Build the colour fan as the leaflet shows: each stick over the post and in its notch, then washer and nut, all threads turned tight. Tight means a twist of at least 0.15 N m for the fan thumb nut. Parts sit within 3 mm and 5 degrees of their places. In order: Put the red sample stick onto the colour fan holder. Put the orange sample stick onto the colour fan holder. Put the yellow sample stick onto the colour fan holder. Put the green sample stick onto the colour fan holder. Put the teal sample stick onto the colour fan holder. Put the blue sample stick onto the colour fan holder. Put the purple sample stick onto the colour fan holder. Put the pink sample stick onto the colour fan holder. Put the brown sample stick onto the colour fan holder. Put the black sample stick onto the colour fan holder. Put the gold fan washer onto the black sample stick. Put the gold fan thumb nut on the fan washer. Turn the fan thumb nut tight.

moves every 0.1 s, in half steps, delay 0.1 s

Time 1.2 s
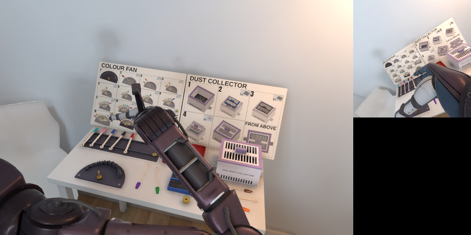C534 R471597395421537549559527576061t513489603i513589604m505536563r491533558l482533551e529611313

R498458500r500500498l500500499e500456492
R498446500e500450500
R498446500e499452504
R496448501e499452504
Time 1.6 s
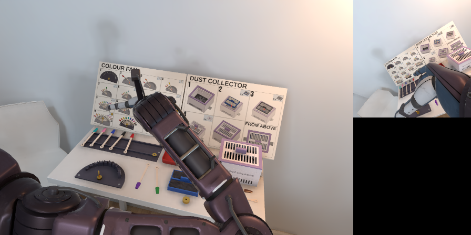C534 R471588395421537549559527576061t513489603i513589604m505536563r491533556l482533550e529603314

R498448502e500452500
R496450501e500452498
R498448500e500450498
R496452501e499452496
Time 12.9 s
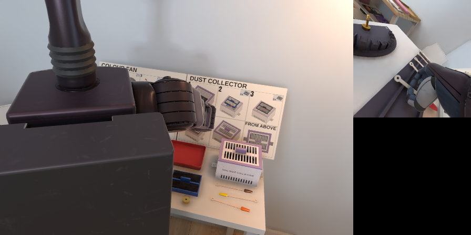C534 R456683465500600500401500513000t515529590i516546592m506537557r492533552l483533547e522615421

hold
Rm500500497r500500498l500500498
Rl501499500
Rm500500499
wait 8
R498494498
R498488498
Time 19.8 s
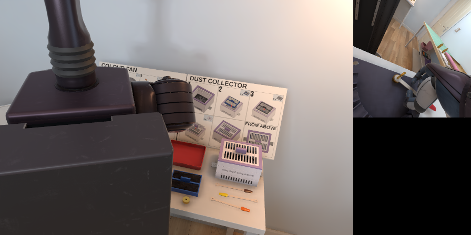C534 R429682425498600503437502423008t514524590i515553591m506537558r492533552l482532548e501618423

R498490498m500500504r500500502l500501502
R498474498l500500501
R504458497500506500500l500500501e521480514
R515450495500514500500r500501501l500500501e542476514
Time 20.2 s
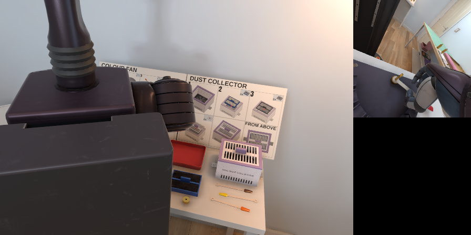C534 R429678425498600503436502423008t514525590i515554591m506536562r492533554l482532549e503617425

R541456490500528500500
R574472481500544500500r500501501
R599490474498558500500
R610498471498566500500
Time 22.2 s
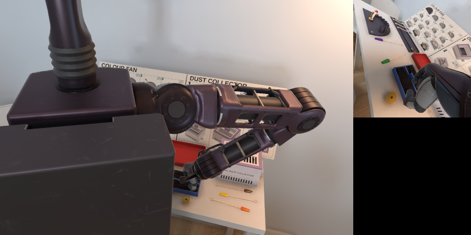C534 R522672403500600499480500598008t514525590i515554591m506536562r492534555l482533550e573578381

R613506473500572498500
R611514473500568498500
R594530479500560498500
R562548485500544498500
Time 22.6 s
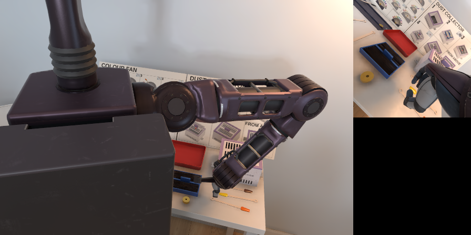C534 R543675398499600500524500597008t514525590i515554591m506536562r492534555l482533550e573574382

R531556492500528498500
R512550498
R500534500
R498516500500502498500
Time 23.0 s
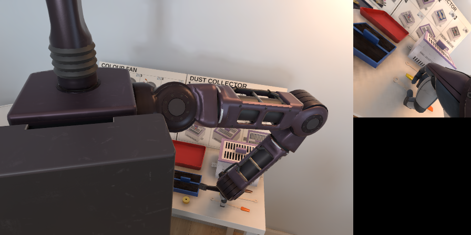C534 R547684397499600500536500593008t514525590i515554591m506536562r492534555l482533550e573583377

hold
hold
R498500500
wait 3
R498500502
hold
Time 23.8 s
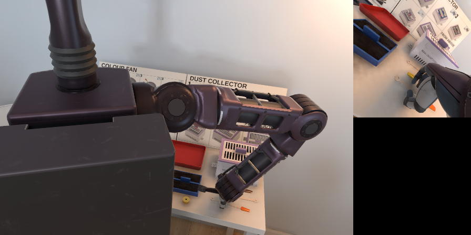C534 R547685397500600500537500593008t514525590i515554591m506536562r492534555l482533550e573583377

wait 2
R498500500
R498504500
R498506500500498500500
R500508502
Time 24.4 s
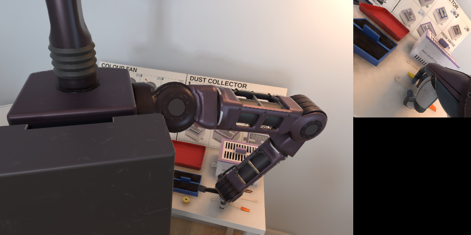C534 R547685397500600500536500593008t514525590i515554591m506536562r492534555l482533550e573584376

R500506502
R498506500
R498504500
R498506500
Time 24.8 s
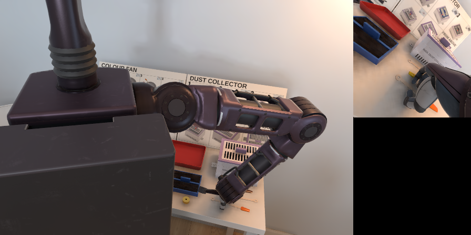C534 R547687397500600500536500593008t514525590i515554591m506536562r492534555l482533550e573585376

R498506500
R498500500i500500501
hold
hold
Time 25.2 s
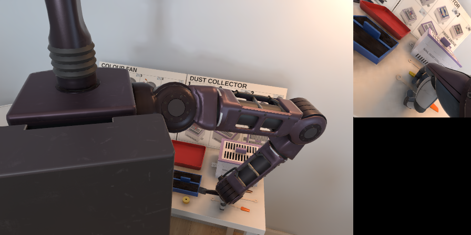C534 R547687398500600500536500593007t514525590i515554591m506536562r492534555l482533550e573585376

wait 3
Rt500502500i500498501
Rt500505500i500496501
Ri500495500
Ri500495500
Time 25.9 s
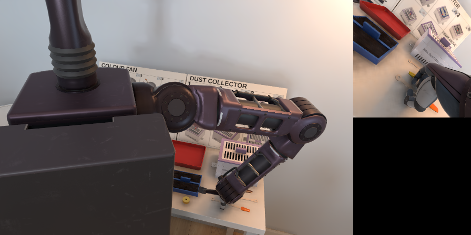C534 R547687398500600500536500593002t514528590i515550592m506536562r492534555l482533550e573585376

Rt500502500i500495500
Rt500502500i500496500
Rt500503500i500496500
Rt500500499i500499499
Rt501503498i501497498m500500498r500500498l500500498
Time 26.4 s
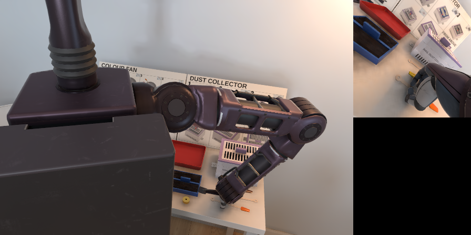C534 R547687398500600500536500593000t514530591i515547592m506536562r492534555l482533550e573585376

Rt501504497i501496497m500500497l501500498
Rt501505498i501495498r500500497
Rm500500497l501500498
Rm500500497r500500498
Rr500500498l500500498
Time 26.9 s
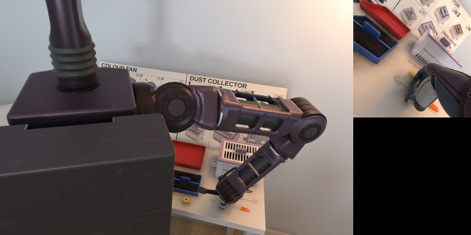C534 R547687398500600500536500593000t515530590i516546591m506537558r492534552l483533548e573585376

Rm500500497r500500498l500500498
hold
Rm500500498r500500498l500500498
hold
Rm500501498r500501498l500501498
hold
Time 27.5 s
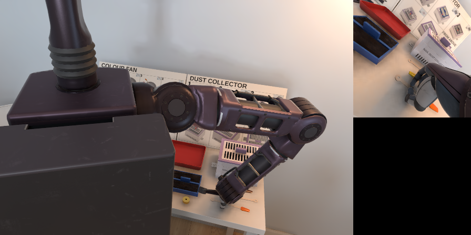C534 R547687398500600500536500593000t515530590i516546591m506537554r492534549l482533544e573585376

Rl501500501
hold
hold
hold
Rl501499501
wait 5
R498496500
R498490500
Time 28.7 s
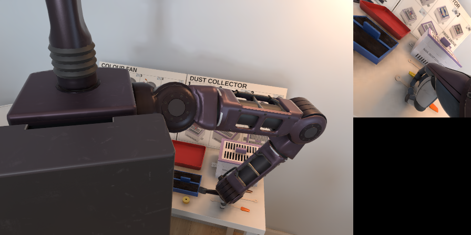C534 R547687398500600500536500593000t515530590i516546591m506538553r492535548l483532545e573585376

R498484500
R498482500
R498480500
R498480500
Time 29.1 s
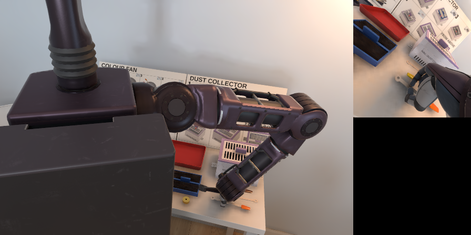C534 R547683397500600500536500593000t515530591i516546592m506538553r492535548l483532545e573582378

hold
R498494500
hold
hold
hold
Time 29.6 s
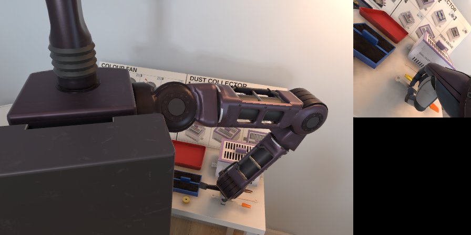C534 R547682397500600500536500593000t515530591i516546592m506538553r492535548l483532545e573580378

R494482501500492500500
R485466505500482500500
R460454512500468500500
R432456518500458500500
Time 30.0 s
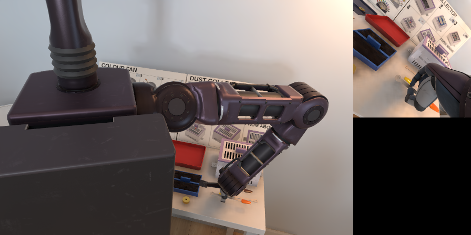C534 R544677398500600500526500597000t515530591i516546592m506538553r492535548l483532545e573576381

R405468524500444500500
R389484527500436500500
R384496530500430502500
R384500530500428502500
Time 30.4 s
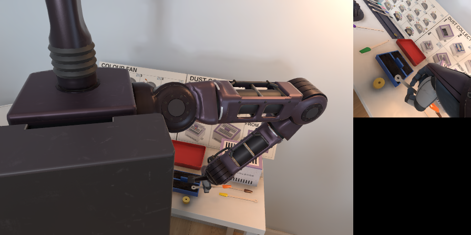C534 R525672403500600500486500599000t515530591i516546592m506538553r492535548l483532545e573578381

R382502531498426500500
R384500530498424500500
R384500530498422502500
R386500532500422502500
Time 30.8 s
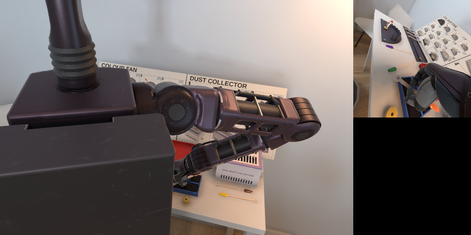C534 R503673409501600499439502579000t515530591i516546592m506538553r492535548l483532545e571590379

R386500532500424502500
R386500530498424502500
R386500530498422502500
R388500529498424502500
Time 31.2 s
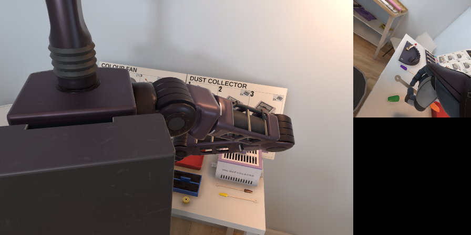C534 R481673414501600499408501539000t515530591i516546592m506538553r492535548l483532545e562605389

R384500530498424500500
R383498528498424500500
R379498529498424500500
R380498531500426500500
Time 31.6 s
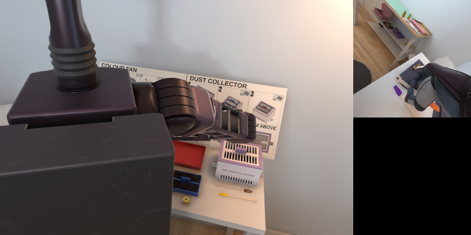C534 R459673420501600498401501489000t515530591i516546592m506538553r492535548l483532545e543613409

R383500528500432500500
R387498527500438500500
R401498523500450500500
R418498517500460500500
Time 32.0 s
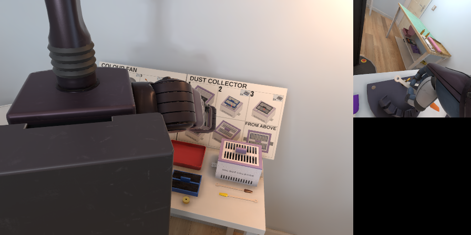C534 R439673425502600498412501453000t515530591i516546592m506538553r492535548l483532545e523616420

R447506511500476500500
R475512505500488500500
R492510502
hold
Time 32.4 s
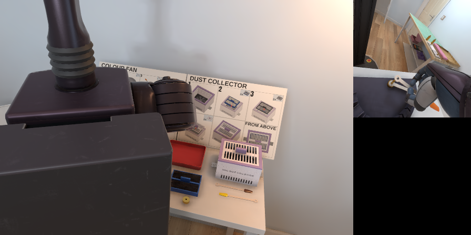C534 R430674427502600498420501439000t515530591i516546592m506538553r492535548l483532545e507617424

hold
hold
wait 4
R497502496501502496500
R497502495503504493500
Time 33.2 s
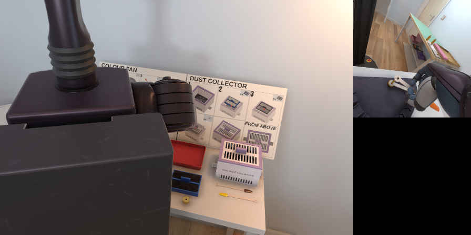C534 R430675427503600498420501440000t515530591i516546592m506538553r492535548l483532545e507617424

R497504495
R499504496
R500506498500500498500
hold
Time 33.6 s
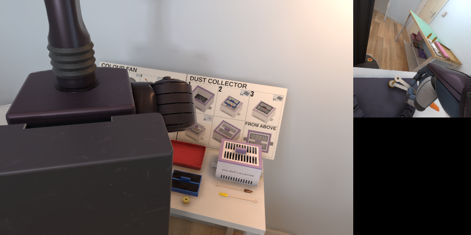C534 R430675427505600499419504441000t515530591i516546592m506538553r492535548l483532545e507617424

R498504498
R498504498
hold
hold
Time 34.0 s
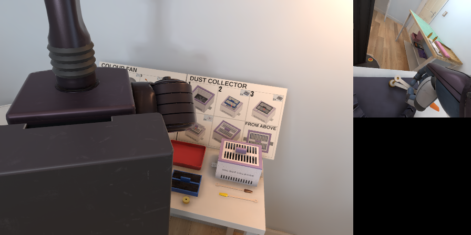C534 R430676427506600499419504441000t515530591i516546592m506538553r492535548l483532545e506617424

hold
R500506498
R500514500
R498518500
R498516498
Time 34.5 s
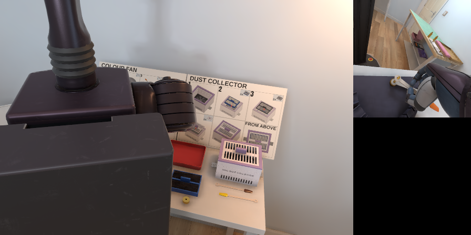C534 R430678427506600499419504441000t515530591i516546592m506538553r492535548l483532545e506618423

R498516498
R500516498
R500512498
R500508498
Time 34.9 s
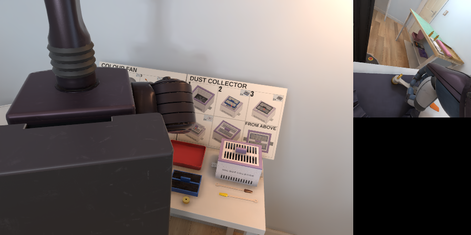C534 R430681427506600499419504441000t515530591i516546592m506538553r492535548l483532545e505619423

R498504498
R498504498
hold
R500500498
